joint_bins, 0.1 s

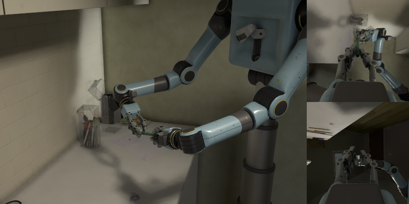R joints 29 11 53 70 -92 81, 520 -153 232, 0 87 -49, -100 0 0, 13. L joints 29 -7 51 69 -83 -8, 520 -46 262, 0 -96 -27, 0 -27 96, 9. Torso joints 639. Camera 1078 919 755, -47 -83 -31, -87 49 0

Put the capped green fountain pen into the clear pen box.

128 128 127 129 128 128 0 128 128 128 129 128 127 1 128
